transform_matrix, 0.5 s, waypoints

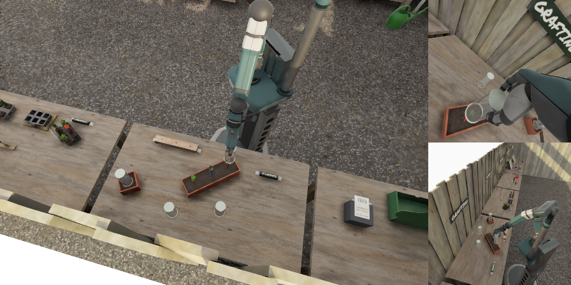R 366 331 316, 0 0 -100, 71 71 0, 32, tips 14 14 124, 16 75 125, 6 45 65. Base. Camera 703 731 1376, -24 -39 -89, -88 48 2
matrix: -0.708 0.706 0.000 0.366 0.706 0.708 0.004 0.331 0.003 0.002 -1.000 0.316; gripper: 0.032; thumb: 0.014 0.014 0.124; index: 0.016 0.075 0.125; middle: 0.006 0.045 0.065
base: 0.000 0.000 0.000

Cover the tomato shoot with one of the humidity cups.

matrix: -0.708 0.706 0.000 0.367 0.706 0.708 0.003 0.332 0.002 0.002 -1.000 0.255; gripper: 0.016; thumb: 0.014 0.020 0.123; index: 0.017 0.068 0.124; middle: 0.006 0.045 0.064
